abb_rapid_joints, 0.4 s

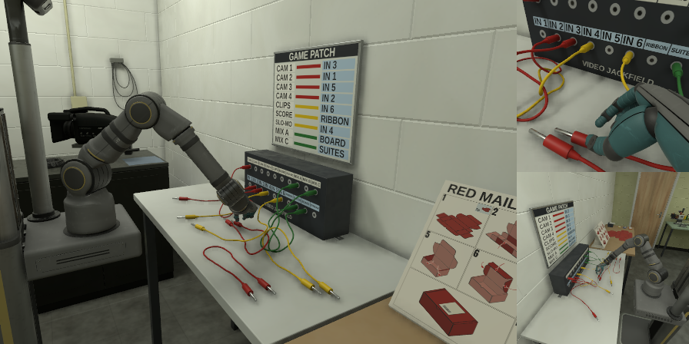R joints 41 39 9 104 69 47 -77, 499 -95 31, -2 61 -79, 100 3 0, 5, tips 13 27 103, 13 53 104, 5 37 62. Torso joints 534. Base. Camera -21 -1065 459, 50 83 -24, 86 -51 1
MoveAbsJ [41.0,39.0,8.8,104.0,68.7,47.2,-77.5], vmax, fine, tool0;
g_MoveTo 5.1;
Set_thumb [12.9,27.1,103.2];
Set_index [13.4,53.0,103.9];
Set_middle [5.1,36.6,61.6];
Set_torso [534.1];
Set_base [0.0,0.0,0.0];

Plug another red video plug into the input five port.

MoveAbsJ [41.0,41.1,9.4,103.8,69.9,46.0,-79.5], vmax, fine, tool0;
g_MoveTo 10.2;
Set_thumb [12.8,22.8,104.5];
Set_index [13.1,56.1,105.1];
Set_middle [5.1,36.6,62.5];
Set_base [0.0,-0.1,0.0];
